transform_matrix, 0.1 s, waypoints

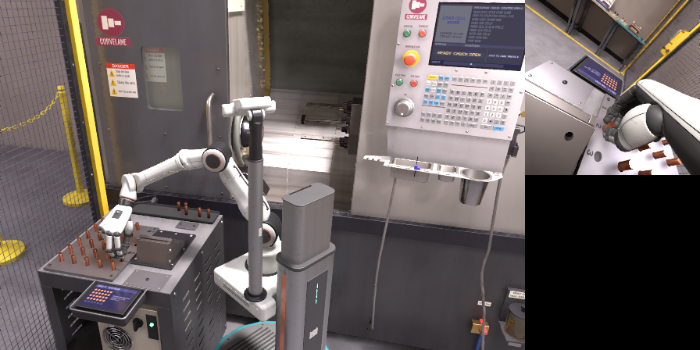R 430 465 893, -4 7 -100, -51 86 9, 7, tips 21 53 176, 34 82 177, 8 83 177, -14 61 79, -31 59 72. Base. Camera -1005 972 1863, 68 -61 -40, -66 -75 1
matrix: -0.858 -0.511 -0.042 0.430 -0.513 0.855 0.074 0.465 -0.002 0.085 -0.996 0.893; gripper: 0.007; thumb: 0.021 0.053 0.176; index: 0.034 0.082 0.177; middle: 0.008 0.083 0.177; ring: -0.014 0.061 0.079; little: -0.031 0.059 0.072
base: 0.000 0.000 0.000

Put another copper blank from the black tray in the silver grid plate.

matrix: -0.859 -0.511 -0.036 0.437 -0.513 0.856 0.062 0.458 -0.001 0.072 -0.997 0.943; gripper: 0.014; thumb: 0.021 0.049 0.176; index: 0.034 0.084 0.177; middle: 0.008 0.085 0.177; ring: -0.014 0.060 0.080; little: -0.030 0.058 0.073
